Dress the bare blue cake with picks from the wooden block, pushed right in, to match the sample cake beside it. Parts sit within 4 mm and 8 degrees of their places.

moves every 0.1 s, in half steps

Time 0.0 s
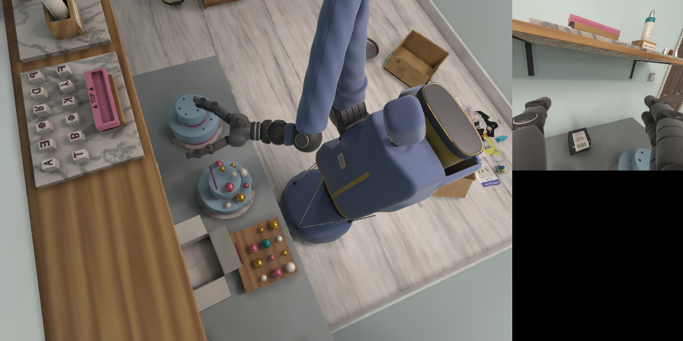C570 R465697354401511507507492599152t500408677i515590678m485590678e564611420

R504498498
B497502500
B491508501
B482516502
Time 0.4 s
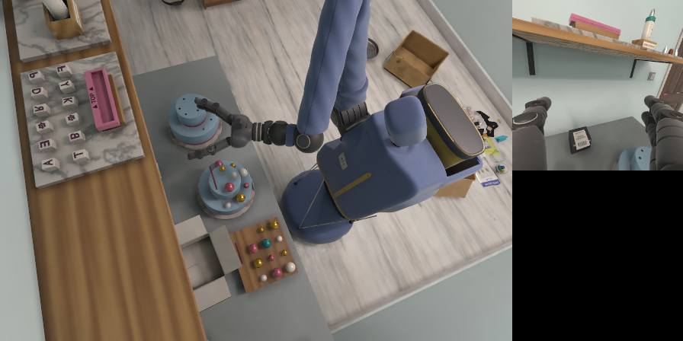C570 R466698354401511507507493600152t500408677i515590678m485590678e566611420

R509492496 B472523503
B464529503
B458535504
B452540504
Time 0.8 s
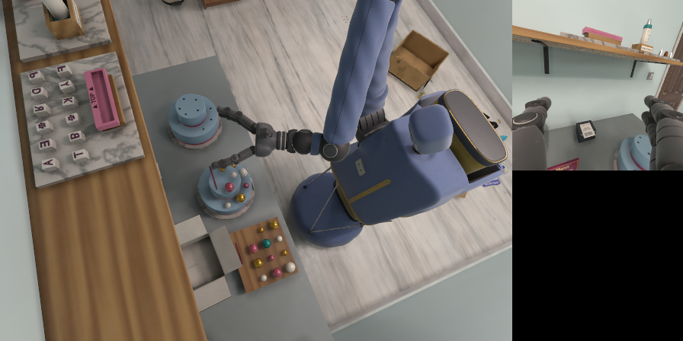C570 R488697345401511506505492600152t500408677i515590678m485590678e583610413

B449542505
B449543505
B450542505
B452540504
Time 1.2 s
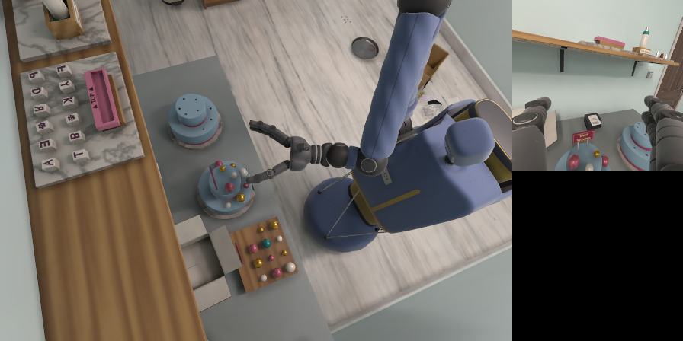C570 R514697334401511505504492600152t500408677i515590678m485590678e608611404

B456536504
B463531503
B471524502
B480517502
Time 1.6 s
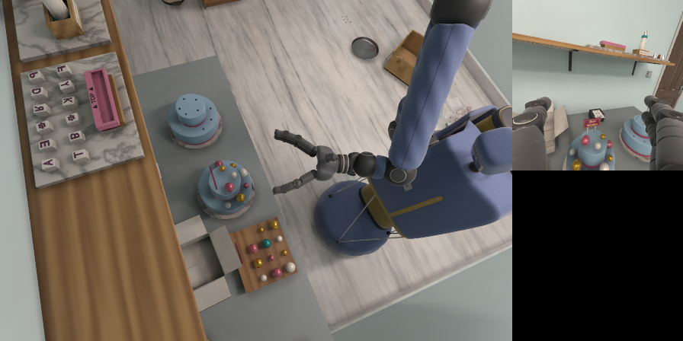C570 R531697327401510504503492600152t500408677i515590678m485590678e627611397

B489509501
hold
hold
hold
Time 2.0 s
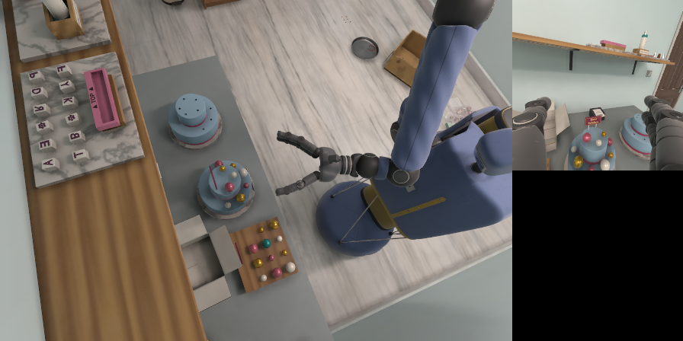C570 R534697327401511504503492600152t500408677i515590678m485590678e630611396

hold
hold
hold
hold
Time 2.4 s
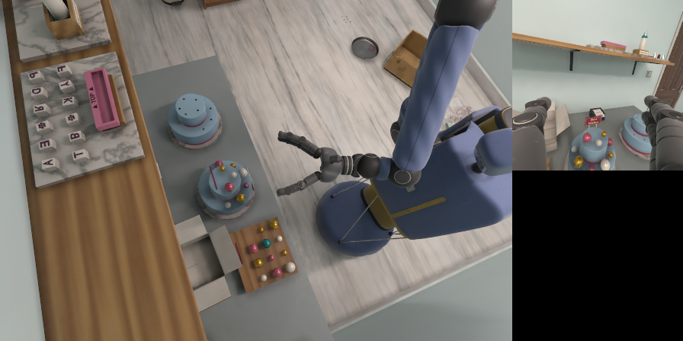C570 R534697326401511504503492600152t500408677i515590678m485590678e631611396

R503498499
R504494498
R504488498e496494502
R504480498e494484501
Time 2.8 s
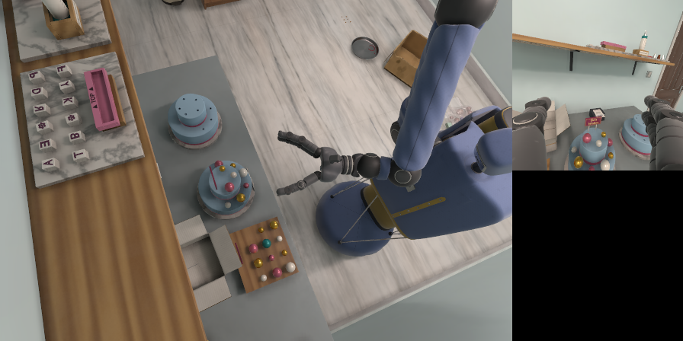C570 R534696326401511504503492600152t500408677i515590678m485590678e631610396

R504472498e493476503
R503466499e493470503
R503458499e494464506
R504450500e496460510
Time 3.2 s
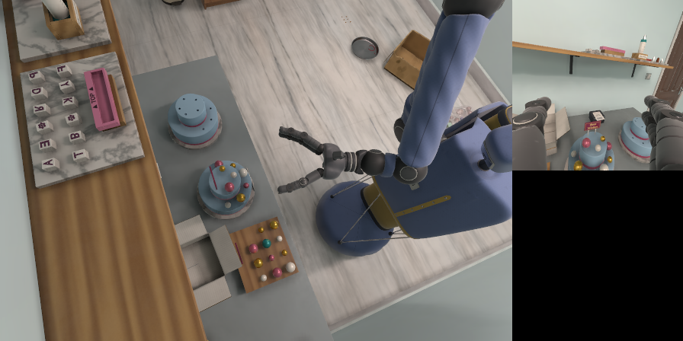C570 R534688326401511504503492600152t500408677i515590678m485590678e631603396

R506444499e498460515
R504448498e496460510
R503452499e494460506
R503456499e494460501
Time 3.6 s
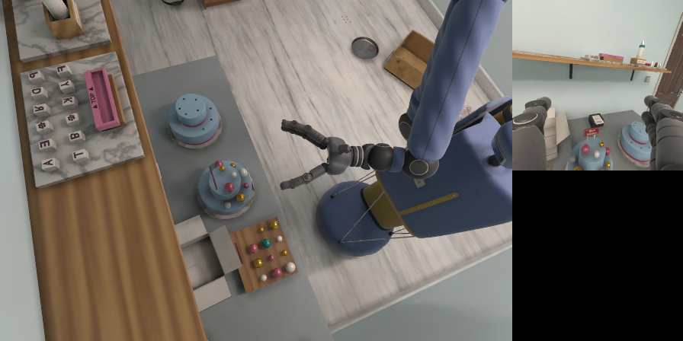C570 R534678326401511504503492600152t500408677i515590678m485590678e632594398

R504454498e495460504
R504456498e494460501
R504456498e494460501
R503458499e493460500
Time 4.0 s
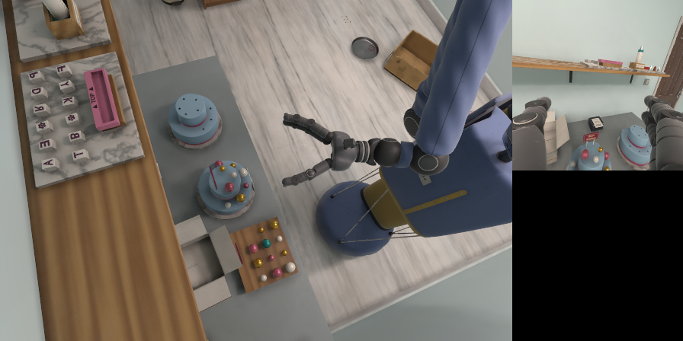C570 R534670326401511504503492600152t500408677i515590678m485590678e632585397

R503454499e493460503
R504452498e494460506
R504454498e495460504
R506456499e494460501
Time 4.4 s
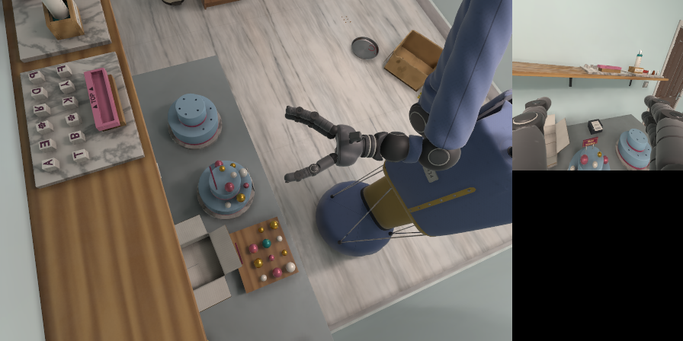C570 R534660326401511504503492600152t500408677i515590678m485590678e632576398

R506454499e493460503
R504454498e493460503
R503454499e494460506
R503456499e493460503
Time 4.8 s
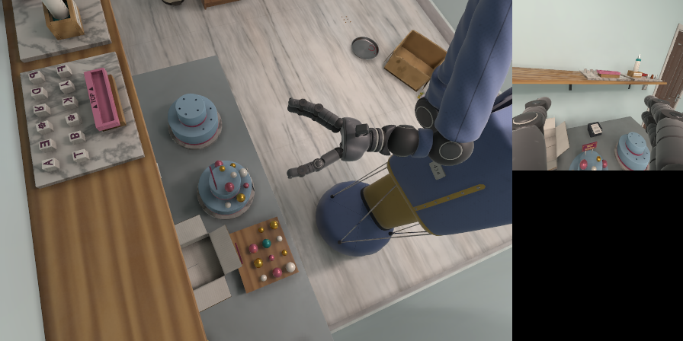C570 R534652326401511504503492600152t500408677i515590678m485590678e632567398

R504454498e495460504
R504456498e494460501
R504456498e493460503
R506456499e493460503
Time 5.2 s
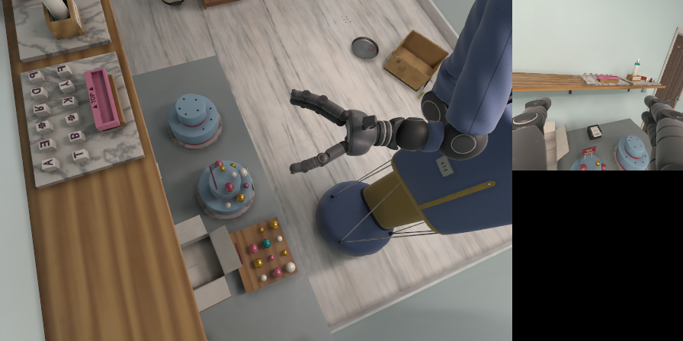C570 R534643326401511504503492600152t500408677i515590678m485590678e632558397

R506456499e493460503
R503454499e493460503
R503454499e493460503
R504454498e494460506
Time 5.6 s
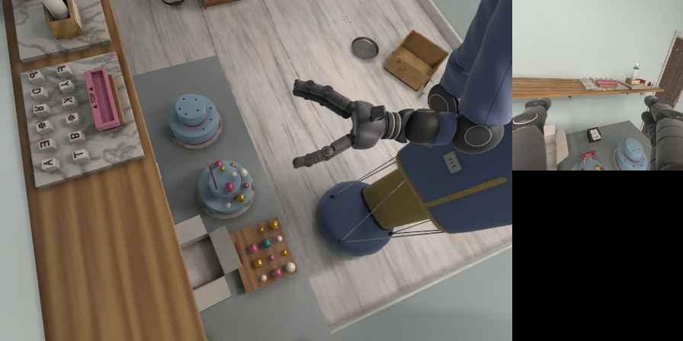C570 R534634326401511504503492600152t500408677i515590678m485590678e632549397

R504454498e494460506
R504452498e494460506
R506456499e493460503
R506462499e492460498
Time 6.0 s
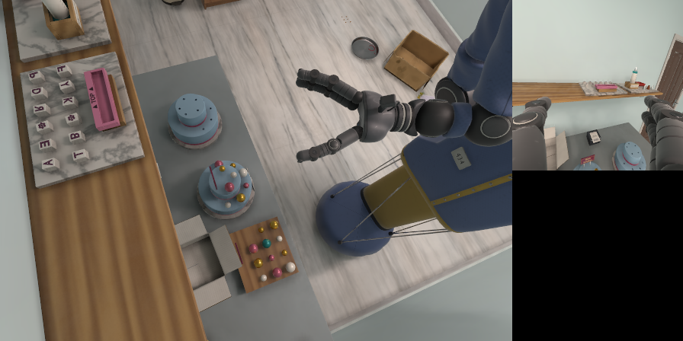C570 R534624326401511504503492600152t500408677i515590678m485590678e632540397

R504470498e489462491
R504478498e490476496
R504488498e492490502
hold
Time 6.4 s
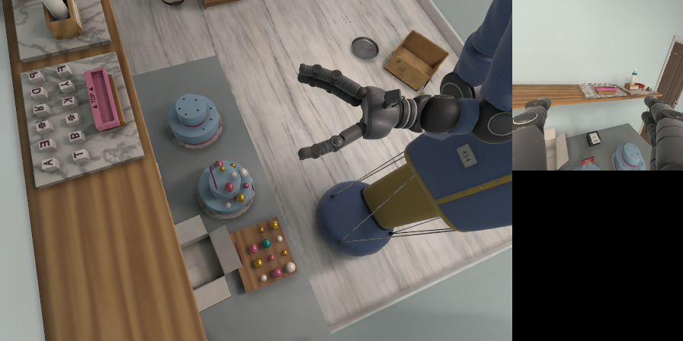C570 R534621326401511504503492600152t500408677i515590678m485590678e631534395

hold
hold
hold
R506514487498500496500t500504500i500496500m500496500e506498487
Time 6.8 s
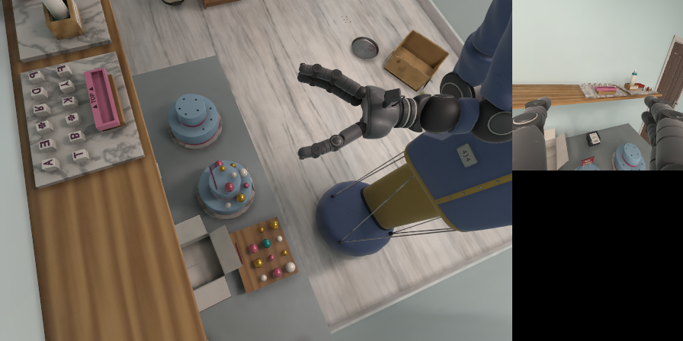C570 R534621326401511504503492600152t500408677i515590678m485590678e631534396

R506534475494498491500t500512500i500488500m500488500e496500479
R506554459487496483500e474508489
R507570450481496474500t500510499i500490499m500490499e452518506
R508580441475498468500t500507499i500490499m500490499e440526510
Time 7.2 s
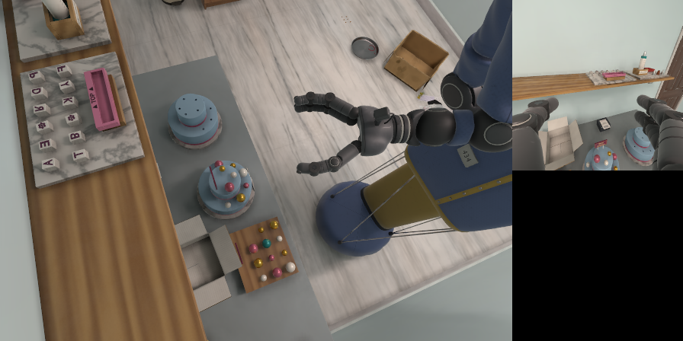C570 R535635317403525500501503600131t500422677i515575678m485575678e628535391

R512586435471500463500t500506500i500489500m500489500e435530510
R515584429469504462500t500506500i500488500m500488500e435530502
R515578429468508464500t500507500i500487500m500487500e435532495
R515576429468512464500t500508500i500488500m500488500e435534488
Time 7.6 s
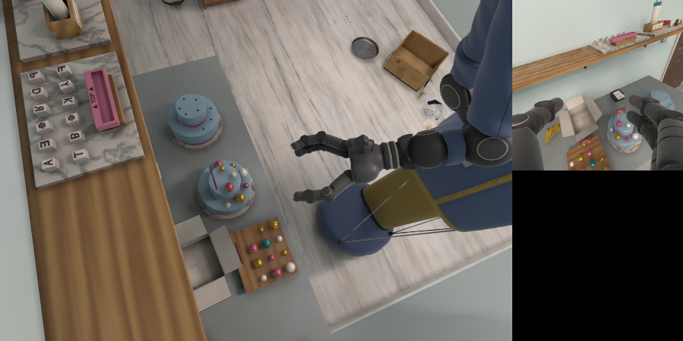C570 R537651305411546497508521597110t500430677i515562678m485562678e616540388

R514572431470514465500t500508500i500488500m500488500e435536484
R511570432470518468500t500508500i500488500m500488500e434538474
R509570433469522469500t500509500i500488500m500488500e434540466
R507566431471526471500t500510500i500488500m500488500e438542460
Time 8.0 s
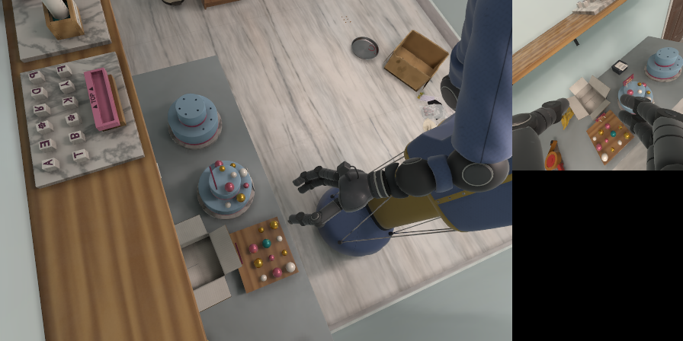C570 R539668291424565496528538588085t500440677i515548678m485548678e604547380

R506564429473528472500t500510500i500488500m500488500e439544453
R503562429474530474500t500510500i500488500m500488500e443546448
R500558432476534478500t500511500i500488500m500488500e442548446
R499558429478536479500t500512500i500488500m500488500e446552439
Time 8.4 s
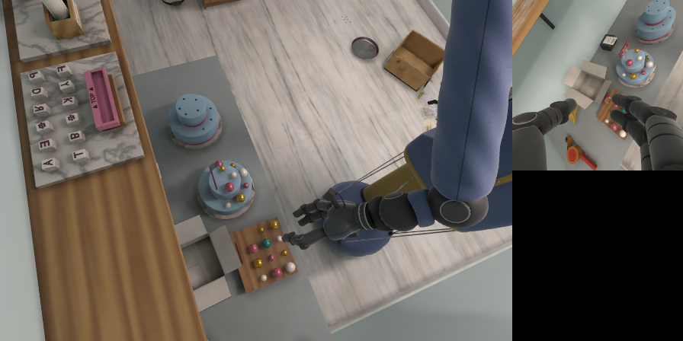C570 R540683274439579499558545568054t500454677i515531678m485531678e593556368

R497556428478536482500t500512500i500488500m500488500
R495556429479538485500t500512500i500495500m500495500
R492556432478540486500t500512500i500496500m500496500
R492558436480542487500t500512500i500498500m500498500
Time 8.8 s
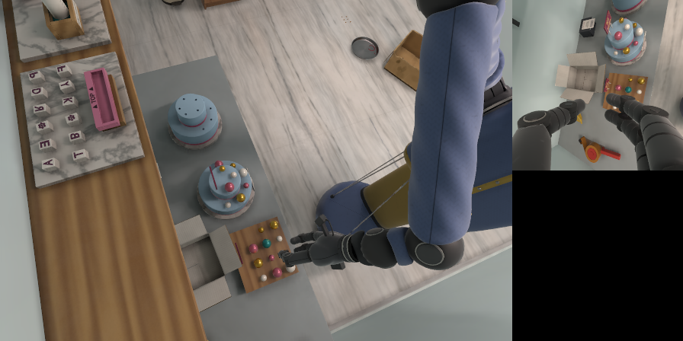C570 R538695261448585503577546544033t500468677i515524678m485524678e583567353

R491560443480544490500t500503499i500496499m500496499e461562434
R490564444484544492500t500513495i500488496m500488496e466564432
R489566446484544495500t500504499i500498499m500498499e467568435
R487570452483544497500t500513496i500492497m500492497e467574440
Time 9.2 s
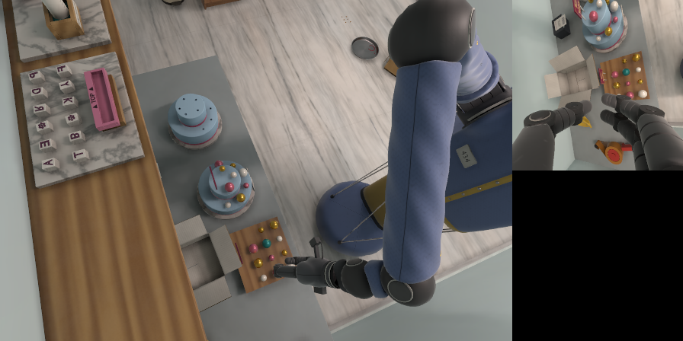C570 R536709249456589507590543511014t500479674i515516676m485516676e577580339

R487570457485544498500t500497502i500506502m500506502e468574441
R487572464487544499500e479568438
R486572466487546502500t500494503e488564436
R485574467488546504500e487570438
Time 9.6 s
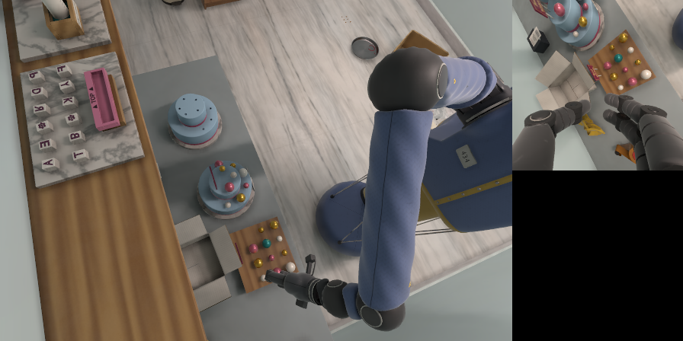C570 R532727240461591513587541472021t500477676i515521678m485521678e573594326

R485574467488546504500e483580440
R485576467490546505500e484586441
R484576469490546508500e489588437
R485576467492546509500e496590434
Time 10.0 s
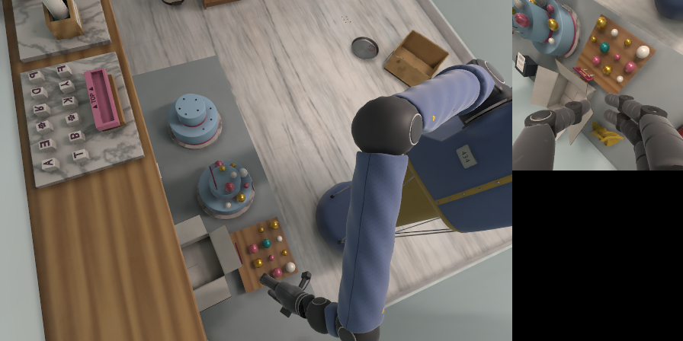C570 R528743234463591520570541442022t500477676i515521678m485521678e570611314

R485576467492544509500e501594433
R487580468493546512500
R484580469494546513500
R481582470496546514500
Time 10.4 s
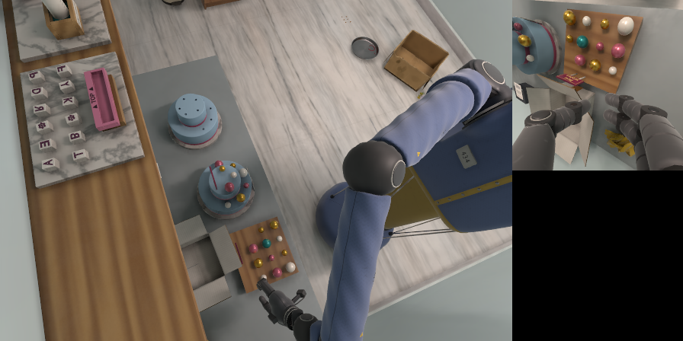C570 R524761227465589528543542420022t500477676i515521678m485521678e572630300

R478584470496544514500
R472582476498542515500
R467574485499538513500
R471558494499524509500
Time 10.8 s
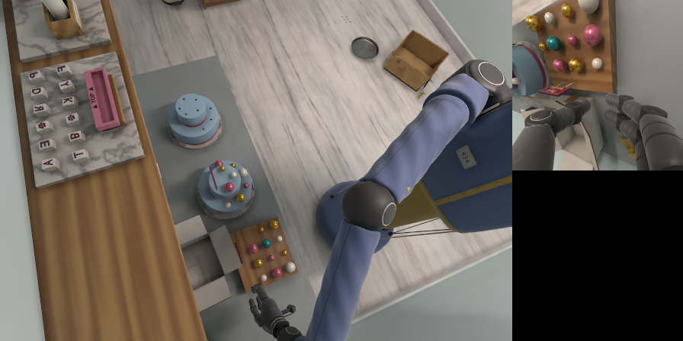C570 R518778223468587537514543411022t500477676i515521678m485521678e579655286

R477536503
R486514508500500504500
R495502504501500503500
hold
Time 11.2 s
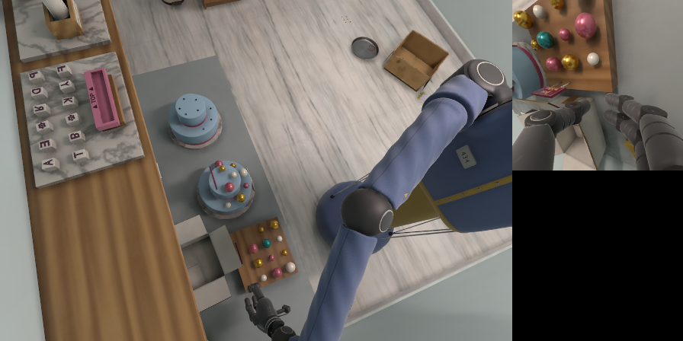C570 R515781223467587538511543411022t500477676i515521678m485521678e581662283

hold
R490504501
R477514500
R458530503
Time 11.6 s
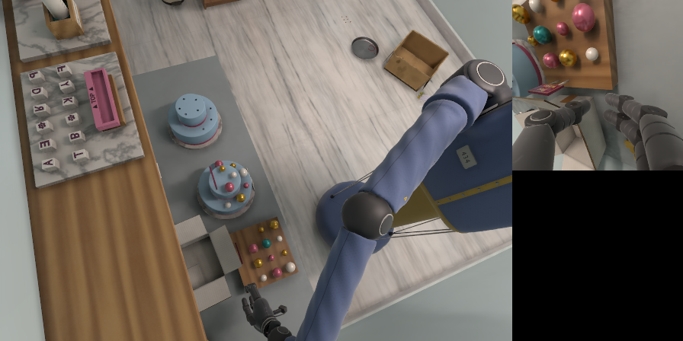C570 R511784223467586538512544411022t500477676i515521678m485521678e582666282

R449544506
R454552518
R469554528499498502500
R482552533
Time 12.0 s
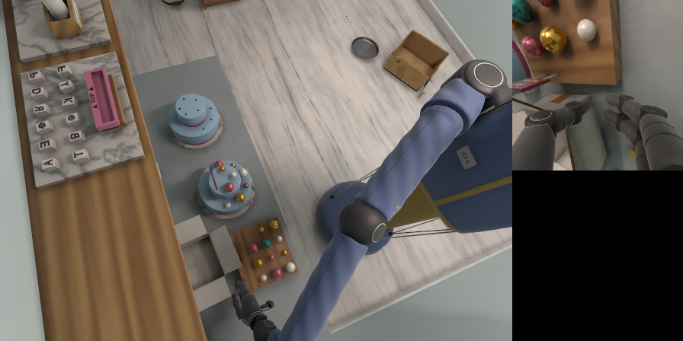C570 R503794226468587538512544411022t500477676i515521678m485521678e585680280

R491544534
R498532529
R505516522e485520521
R516504512e487512513
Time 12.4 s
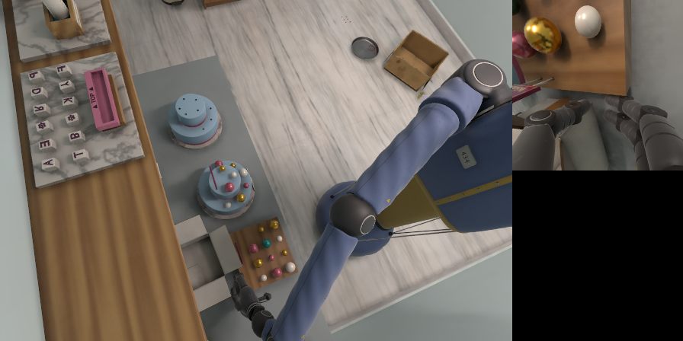C570 R501801231467586537512543411022t500477676i515521678m485521678e580682285

R522500506
R527496498
R529496494
R537498492
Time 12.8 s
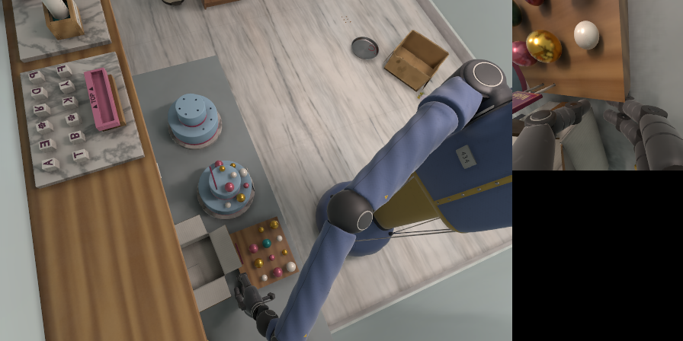C570 R505802231466586538511543411022t500477676i515522678m485521678e578680287

R544498489
R548498490i500499500
R547498492
R544498494
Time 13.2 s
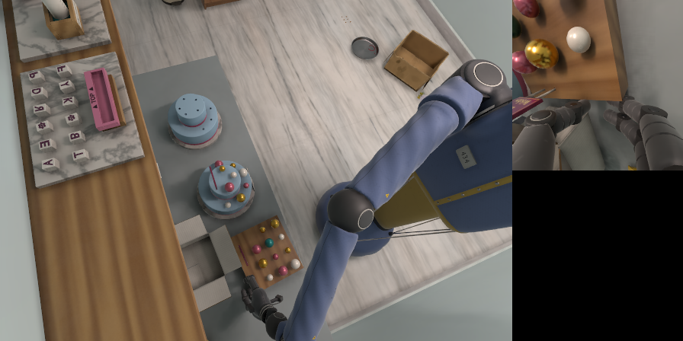C570 R512801229466586537511543410023t500477676i515523679m485521678e577677287

R541500495
R541500495i500497499
R537500497t500501500
R532500498
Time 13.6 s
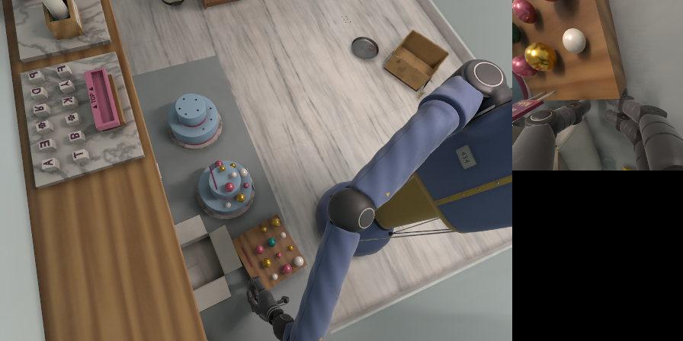C570 R518801228466586537512543411022t500477676i515522679m485521678e577676287

R526502500
Ri500498499
hold
Ri500498499
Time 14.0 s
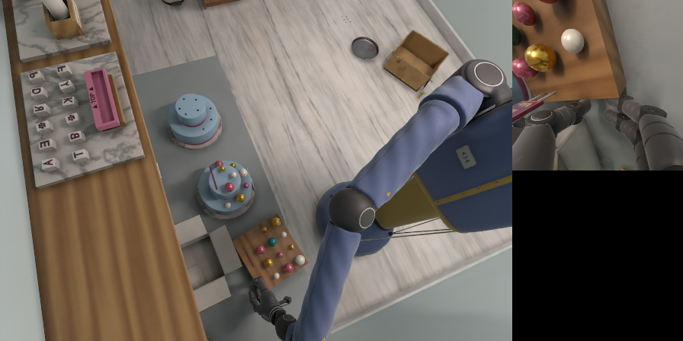C570 R520801228466586537513544411021t500478676i515521678m485521678e577675287

hold
Rt500499500
Rt500499501
R506500501i500501500
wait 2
Rt500499500
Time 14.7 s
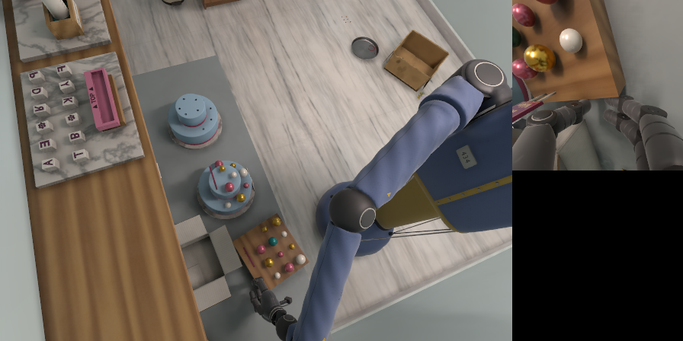C570 R520801228466586538512544411021t500477677i515521677m485521678e577676287

R506500501
R513500501
R520500498
R525500497
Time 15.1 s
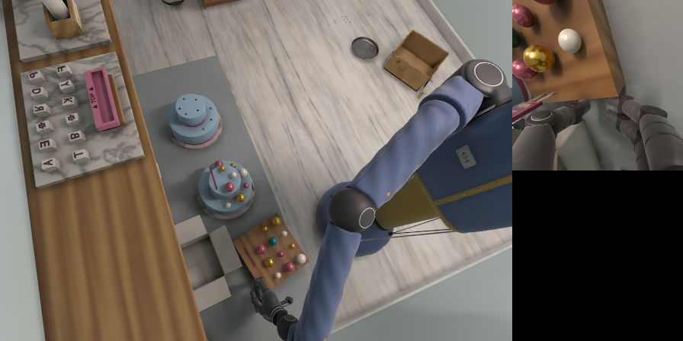C570 R522801227466586537512544411022t500477677i515521678m485521678e577675287

R525500497
R521500501
R514492499
R507478493
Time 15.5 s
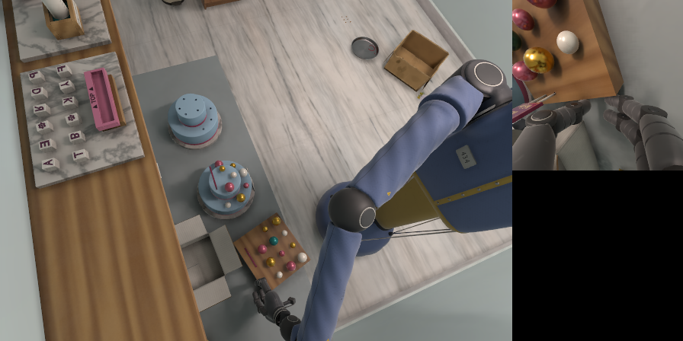C570 R524801227466586537513543411021t500477677i515521678m485521678e577674287

R501464487500504500500t500499500e519496481
R497458486499506502500e518490483
R496458491499512506500e515490483
R499458497494522513500t500501500e515488483
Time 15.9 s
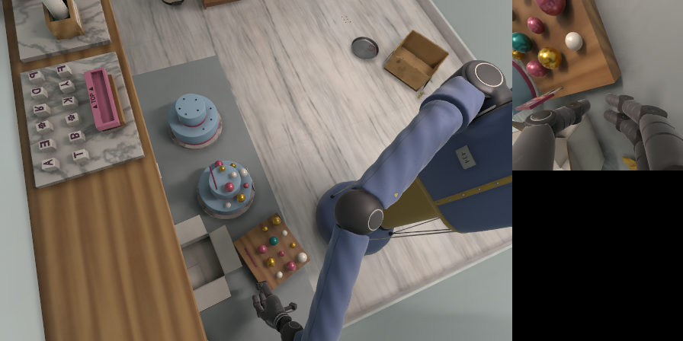C570 R523793224466586538506543410022t500476677i515521678m485521678e579670285

R503456502494530517500e518482483
R503454507493532519500e519470481
R509466512494532517500
R505462515494532517500
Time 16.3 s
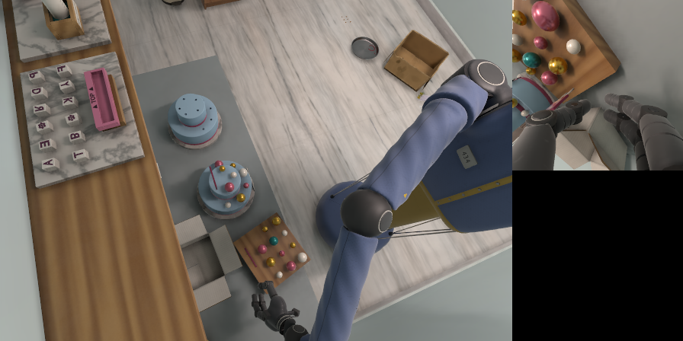C570 R524784226464584542479536409021t500477677i515521678m485521678e581663283

R505468519493532519500e517476484
R506472520493532519500e519472484
R506470520493532519500e515476488
R509476524493530519500e511484490
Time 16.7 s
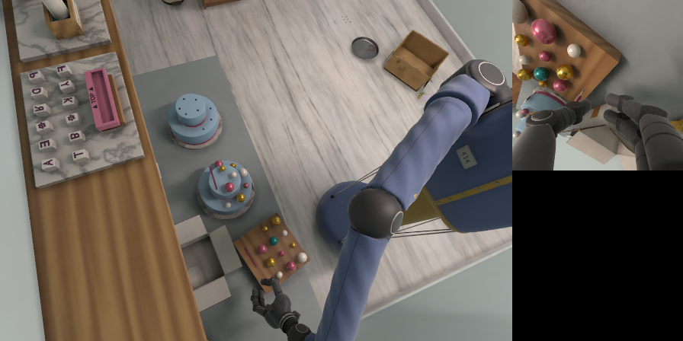C570 R525779230463581546454527415021t500477677i515521678m485521678e583656282

R501468524494530522500e509480494
R502474527493530519500e506486494
R501478529493530519500e503488499
R499478532494530522500e503490499
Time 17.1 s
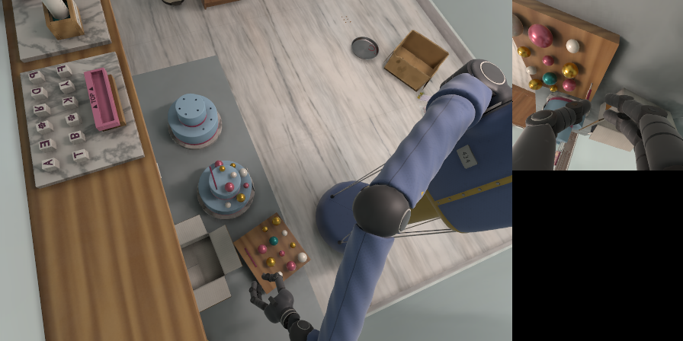C570 R524774236462578549434514427021t500477677i515521678m485521678e583649282

R498480534494530522500e503486502
R496480540492530521500e497484505
R494484544494524517500e489492510
R492494540496512510500e484498514
